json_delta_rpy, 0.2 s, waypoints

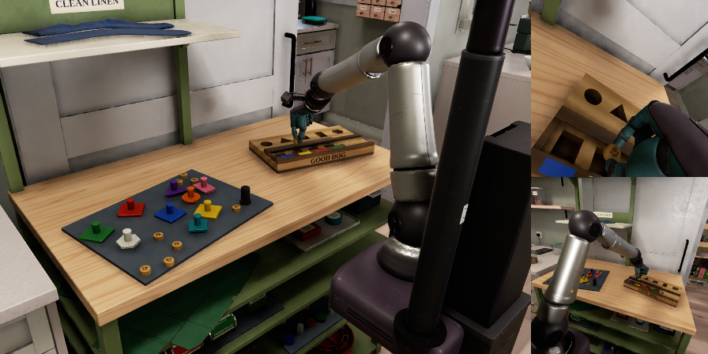R 612 -203 90, 5 -2 -100, 93 -35 5, 8, tips 15 30 124, 15 61 125, 7 45 63, -10 43 56, -22 42 51. Base. Camera -322 758 625, 67 -59 -45, -66 -75 2

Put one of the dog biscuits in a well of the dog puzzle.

{"arm": {"position": {"x": 13.8, "y": -77.5, "z": -0.2}, "rotation": {"roll": -0.4, "pitch": -0.2, "yaw": -4.5}, "grip": 0.00, "thumb": {"thumb_x": 1.0, "thumb_y": 7.5, "thumb_z": -2.0}, "index": {"index_x": 1.0, "index_y": -7.9, "index_z": -2.0}, "middle": {"middle_x": -0.1, "middle_y": -0.4, "middle_z": 0.5}, "ring": {"ring_x": -0.4, "ring_y": -0.4, "ring_z": 0.0}, "little": {"little_x": 0.7, "little_y": -0.9, "little_z": 0.7}}}
